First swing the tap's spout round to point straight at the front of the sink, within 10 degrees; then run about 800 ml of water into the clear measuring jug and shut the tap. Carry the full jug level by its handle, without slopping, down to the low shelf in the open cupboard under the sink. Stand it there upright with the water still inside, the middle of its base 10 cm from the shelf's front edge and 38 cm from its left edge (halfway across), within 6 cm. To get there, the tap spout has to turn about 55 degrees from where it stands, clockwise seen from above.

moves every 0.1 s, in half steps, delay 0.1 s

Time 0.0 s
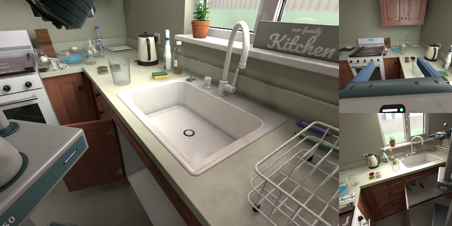C532 R427503395451507587587494549110e389452310

hold
R508502500498502500500
R519506504498506499496
R541512509495514497500
R564520512491520496496
R586526515487526497500
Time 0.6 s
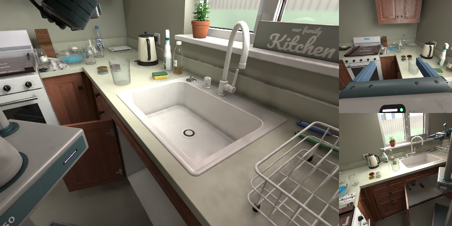C532 R435506396459511591591494542102e391452313

R601530518485532495495
R609532518483534496500
R611532517483536498496
R611532517483536498500
R610532515483536498496
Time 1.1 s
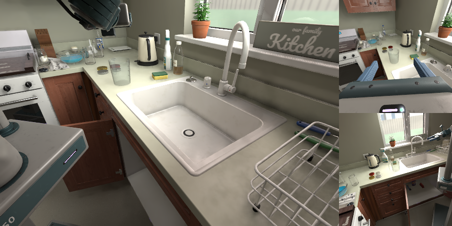C532 R463514401487526596599496514093e399452321

R610532515484536500500
R610534515484536502496
R610534513482536502500
R608532514482536502496
R608530514482536504500
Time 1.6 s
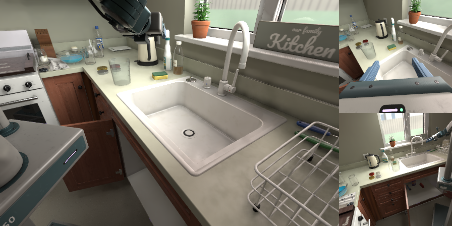C532 R491523404516540590599497484081e409454330

R608532514485536506496e540516546
R608532512485536506500e540518550
R606532512485536506495e541522552
R607530510485536508500
R607532510485536508496
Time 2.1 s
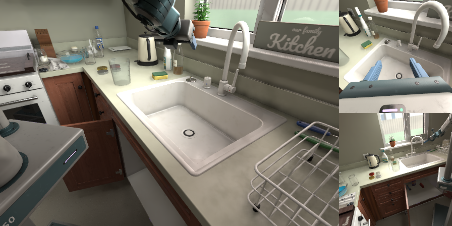C532 R519531407539553575589499454072e421459342

R605532510486536509500
R603530511486536509496
R605530510488536509500
R603530511488536511497e550564583
R597530510490534511500e548572583
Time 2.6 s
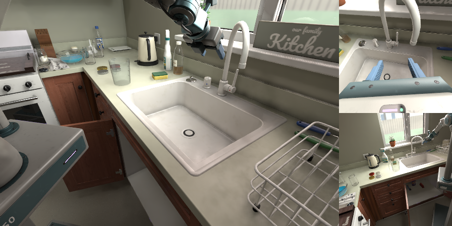C532 R547539410554566553570500429061e434472360

R585524511492530510500
R567518507494524508500
R546512502495516505500
R523508503499508502500
hold
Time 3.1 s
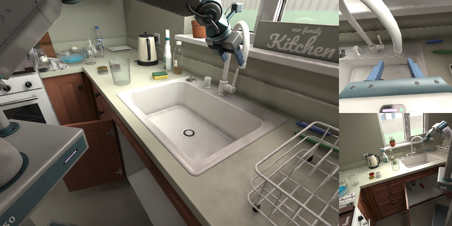C532 R562544412557572539557500418061e443486372

hold
hold
R500500500500500500496
R507502503
R516506507500500500489
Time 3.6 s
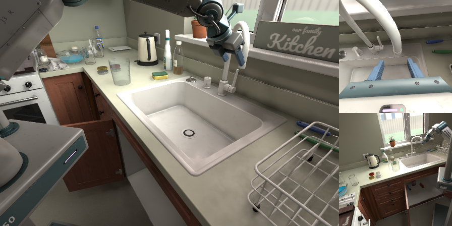C532 R562544412557572539556500417057e444487372

R530512516500502500500
R540516523500502500492
R546518528
R547518524500500500497
R535512519
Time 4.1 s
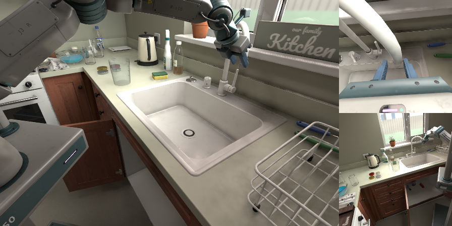C532 R572548418557572538556500417038e453499374

R521508512
R508502506
hold
R502500500
R500500500500500500482
hold
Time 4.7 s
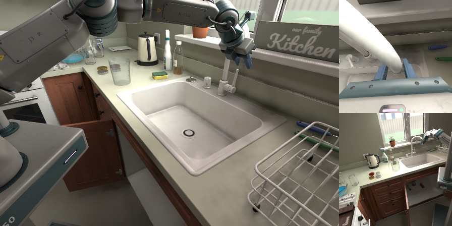C532 R575549419557572539556500417038e457503374

hold
hold
hold
R488500503500500500496
R476500503
R452500507
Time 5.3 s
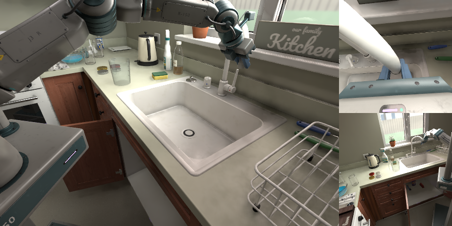C532 R573549419558572538555500417023e454501374

R435500513
R423500520
R422500526e433456520
R424500534500498500507
R425500540
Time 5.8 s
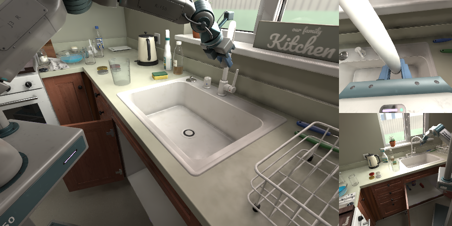C532 R555549424558572538555500417023e438489379

R429500547
R436500550
R442500552
R450500551
R462500542
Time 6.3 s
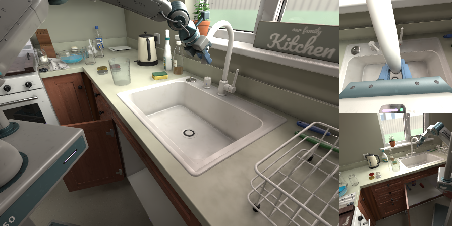C532 R539549437558572539556500417023e425485384

R478500528
R491500512
hold
hold
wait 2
R500498500500500500522
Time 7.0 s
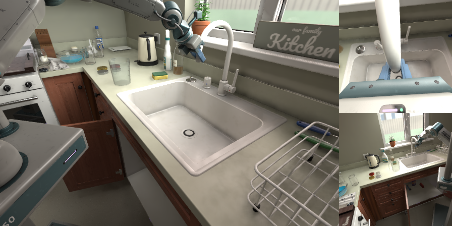C532 R536549440558572539556500417023e423486385

hold
hold
R500500498
Re493510512
Re484524528
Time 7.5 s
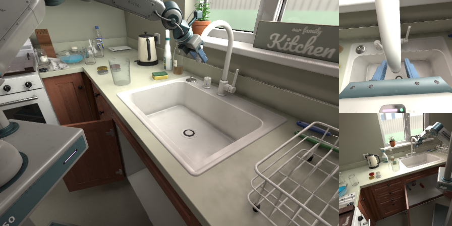C532 R536549440558572539555500417045e423487386

Re478536540
R500500500e477544544
Re479550544
R502500500e481556543
Re483562543
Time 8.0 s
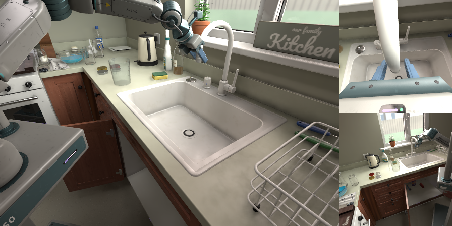C532 R536549440557572539556500417045e417498397

Re487568542
R500498500e491572539
Re496578536
Re501580531
R502500500e508584525
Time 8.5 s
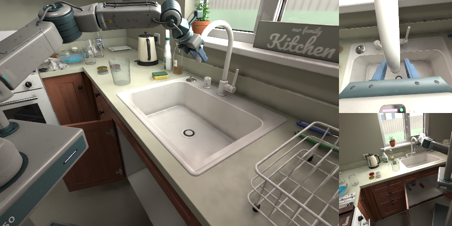C532 R536549440557572539556500417045e415517407

Re515584519
Re520584514
Re522584507
R500500498e527584502
R495498495e516560500
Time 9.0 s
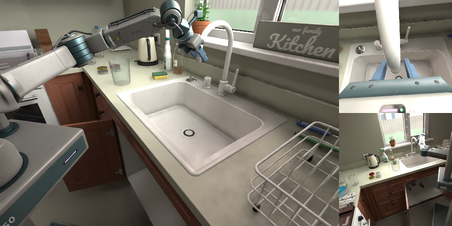C532 R536549440557572538556500417045e421539410

R485494489e495524503
R466490477e471510509
R447486465
R431486467500498500500
R421486477500496500500e429502514
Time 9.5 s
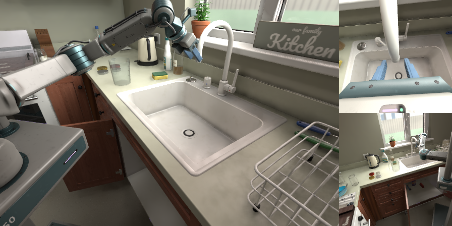C532 R526547435557572539556500417045e412543412

R410492502498492500500e427504513
R404496527496486501500e429510510
R400496546495484503500e424508507
R400500554495482503500e429508504
R401502558495482503500e426506501
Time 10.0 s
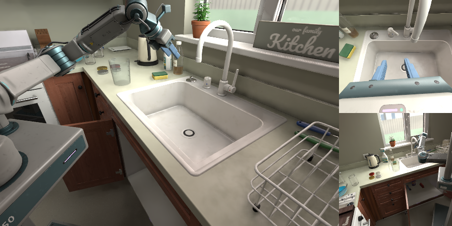C532 R501545442552574544566499425045e393545415

R401502558497482503500e430506498
R401498558497482503500
R401498558496482501500
R401498558496480501500
R500500500500500500500
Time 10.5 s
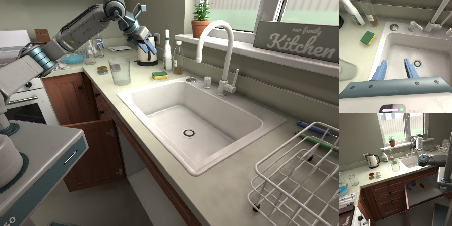C532 R481545453546575547574497433045e379545414

hold
hold
R496500501
hold
hold
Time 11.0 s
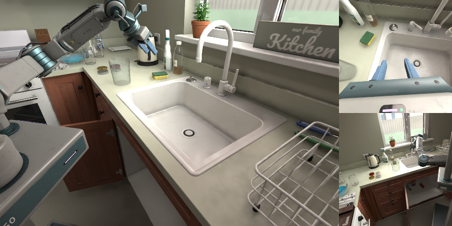C532 R482545453546575547574497433045e379545414

hold
R502504501499500502500
R512510499497498505500e508476500
R524518497494498508500e514452499
R528522496492496510500e516440496
R525526500491492512500e525430494
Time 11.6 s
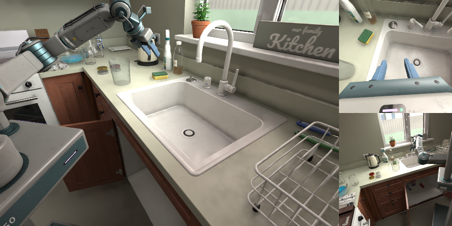C532 R485549453541579545576499435045e381537413

R522524507491488512500e528420489
R514520515491482512500e531410483
R502512526494476512500e531406476
R492500535496472509500e530404470
R483484543499468504500e529408465
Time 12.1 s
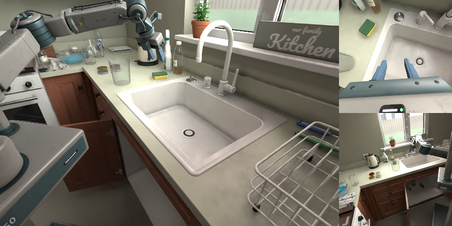C532 R488553458524586545586503449045e389515408

R474468549502466500500e528412461
R471456552505468497500e523420460
R468446548507470494500e522428460
R471444542509472494500e518440463
R475448535509478494500e513454468
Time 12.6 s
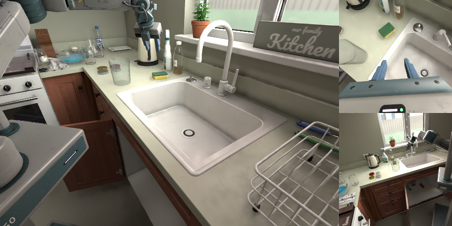C532 R481542471512583554597502476045e395495398

R481458525507484494500e509468477
R489474513e505482486
R495488505502496500500
hold
hold
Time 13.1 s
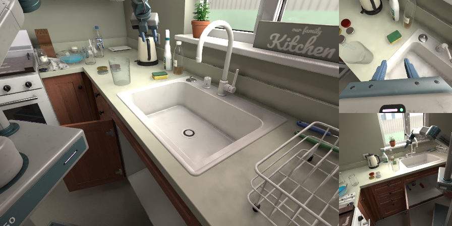C532 R478536475510581558599500483045e397490395

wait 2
R498504499
R494514501498502500500e499496496
R486526503497502503500e501492494
R479538505495500505500e504488491
R469548507493500506500e504486489
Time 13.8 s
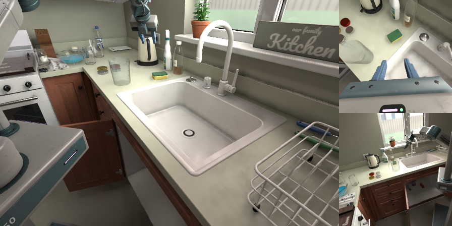C532 R476540475509582556598501483045e397489394

R456554512491498504500e503482485
R440554516490496502500e500478482
R426552519492492502500e499476480
R411546525494488499500e499476478
R400536529495486497500e498474476
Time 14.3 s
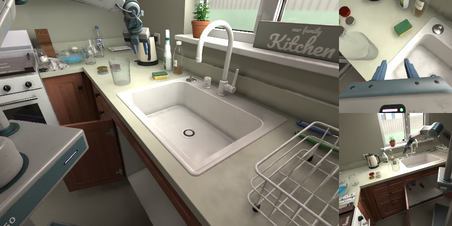C532 R462553479505586551599503487045e397483389

R391524534499482496500e496474474
R386510533503480495500e496474474
R386500533507478494500e496476474
R392490529509480494500e497476476
R401486525509482494500e497480478
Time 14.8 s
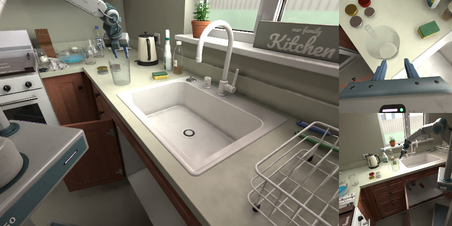C532 R433558488500585553600498504045e396477383

R416484519507484496500e498484482
R435484513508486498500e497490486
R461488507506492499500e498492490
R480494503502496500500e501496496
hold
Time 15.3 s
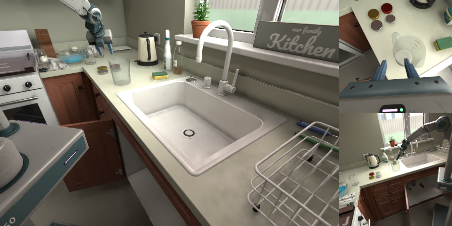C532 R416554492497582558599494514045e395474379

hold
hold
R501506504500500500497
R500516510500500500493
R499532523
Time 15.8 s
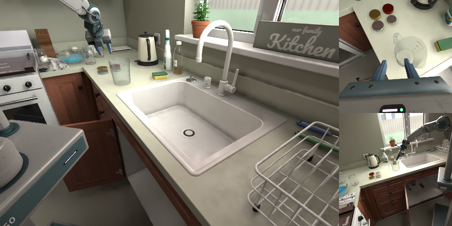C532 R416555493496582557599494515038e396475381

R497544531500502500493
R496552536
R496554536500502500495
R498554535
R498550533
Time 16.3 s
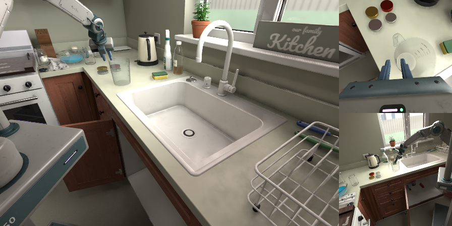C532 R415567501497582557599494513026e396485391

R498536525
R497522515
R499510506
R500502502502500500497
hold
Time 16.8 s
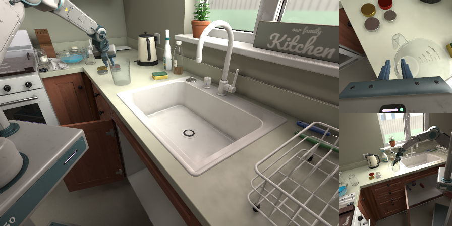C532 R415574506497582557599494513025e396490395

R500498498500500500477
hold
hold
hold
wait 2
R500488500
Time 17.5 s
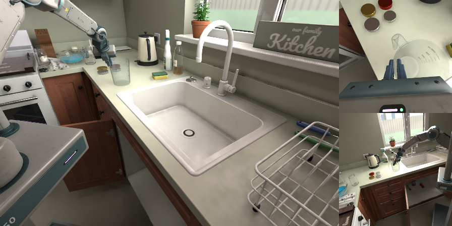C532 R415574506497582557599494513007e396490395

R500476498
R503462495
R509458488
R528466471502496500500
R544478451500490500500
